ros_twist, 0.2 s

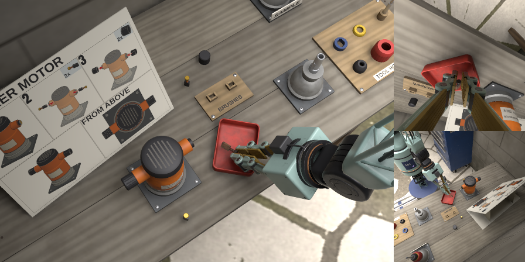R 719 195 48, 51 19 -84, -35 94 0, 10. Base. Camera 536 493 1059, 27 -22 -94, -55 -83 4

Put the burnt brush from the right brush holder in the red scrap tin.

twist: {linear: {x: -0.002, y: 0.001, z: -0.039}, angular: {x: 0.00, y: 0.00, z: 0.00}}
gripper: {position: 0.026}
cmd_vel: {linear: {x: 0.000, y: 0.000}, angular: {z: 0.00}}
